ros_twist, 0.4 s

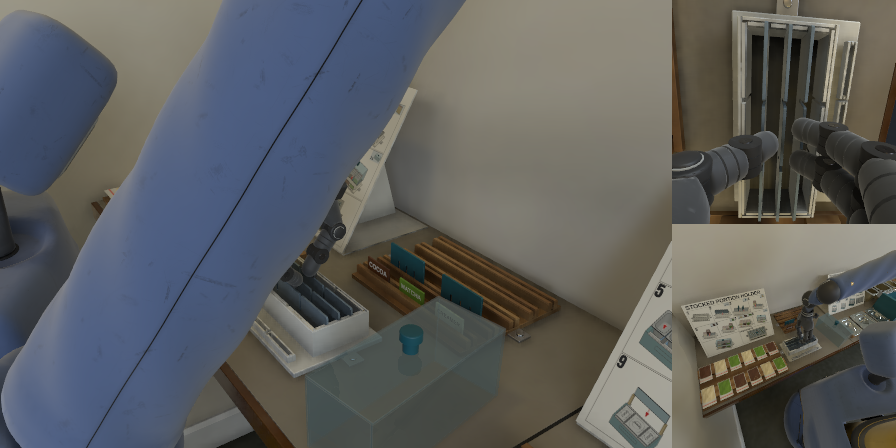R 381 168 73, -6 -2 -100, -94 -32 7, 10, tips 0 -17 176, 15 16 178, -15 16 178. Base. Camera 234 -607 518, 23 87 -44, 97 -25 -1

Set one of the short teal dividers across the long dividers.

twist: {linear: {x: 0.052, y: -0.017, z: 0.037}, angular: {x: 0.00, y: -0.02, z: 0.00}}
gripper: {position: 0.012}
thumb: {thumb_x: 0.000, thumb_y: -0.003, thumb_z: -0.002}
index: {index_x: 0.000, index_y: 0.000, index_z: 0.000}
middle: {middle_x: 0.000, middle_y: 0.000, middle_z: 0.000}
cmd_vel: {linear: {x: 0.000, y: 0.000}, angular: {z: 0.000}}
